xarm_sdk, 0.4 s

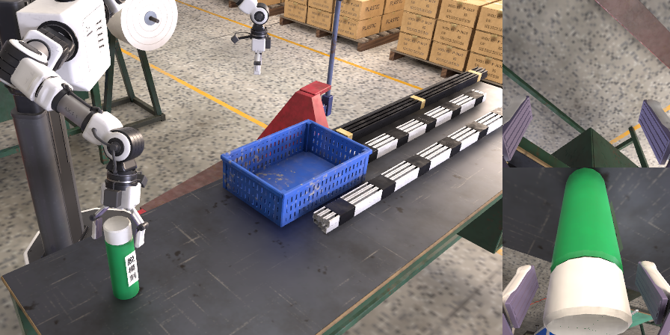R 418 -807 990, -7 -33 -94, 98 -20 0, 89. L 680 247 1000, 0 0 -100, 0 100 0, 96. Camera 742 -1672 1739, -3 85 -53, 100 6 3
right.set_servo_cartesian([417.8, -807.4, 990.2, -179.8, 20.0, 78.7])
right.set_gripper_position(792)
left.set_servo_cartesian([679.9, 247.1, 999.9, 179.9, -0.1, -180.0])
left.set_gripper_position(850)

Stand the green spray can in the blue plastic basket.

right.set_servo_cartesian([417.8, -806.9, 990.0, -179.7, 19.9, 78.7])
right.set_gripper_position(456)
left.set_servo_cartesian([680.0, 247.2, 999.8, 180.0, -0.1, -180.0])
